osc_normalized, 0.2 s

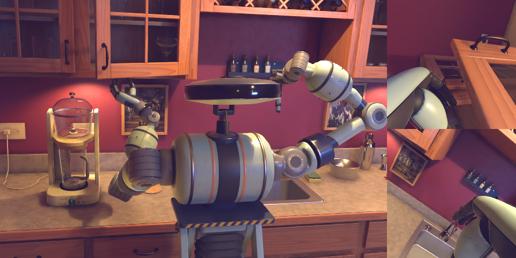R 303 -259 1443, 30 0 -96, 96 0 30, 96, tips 15 -12 123, 21 106 124, 4 106 125, -13 107 122. L 651 282 1468, 69 11 72, 18 -98 -1, 31, tips 16 -24 124, 21 -70 125, 4 -69 125, -13 -70 121. Camera -1094 326 1709, 95 -20 -25, -19 -98 4

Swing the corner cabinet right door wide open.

[0.000, 0.000, 0.000, 0.000, 0.000, 0.000, -1.00, 0.000, 0.000, 0.000, 0.000, 0.000, 0.000, 0.000, 0.000, 0.000, 0.000, 0.000, 0.000, 0.019, -0.124, 0.165, 0.007, -0.004, -0.057, 0.36, 0.000, 0.000, 0.000, 0.000, 0.000, 0.000, 0.000, 0.000, 0.000, 0.000, 0.000, 0.000]
